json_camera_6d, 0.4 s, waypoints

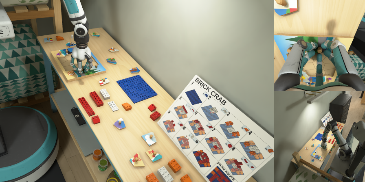R -311 -126 1191, -17 73 67, -94 -33 12, 27, tips 0 -22 146, 21 -7 146, 13 17 146, -12 17 146, -20 -7 146. Base. Camera 792, 16 -73 -67
{"arm": {"position": [-0.311, -0.126, 1.191], "rotation": [-0.309, 0.605, -0.734, -0.937, -0.328, 0.124], "gripper": 0.027, "thumb": [0.000, -0.022, 0.146], "index": [0.021, -0.007, 0.146], "middle": [0.013, 0.017, 0.146], "ring": [-0.012, 0.017, 0.146], "little": [-0.020, -0.007, 0.146]}, "base": [0.000, 0.000, 0.000]}

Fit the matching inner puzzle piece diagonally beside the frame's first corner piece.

{"arm": {"position": [-0.294, -0.146, 1.154], "rotation": [-0.334, 0.595, -0.731, -0.929, -0.341, 0.146], "gripper": 0.047, "thumb": [0.000, -0.031, 0.147], "index": [0.030, -0.009, 0.147], "middle": [0.018, 0.025, 0.147], "ring": [-0.018, 0.025, 0.147], "little": [-0.029, -0.009, 0.147]}, "base": [0.000, 0.000, 0.000]}
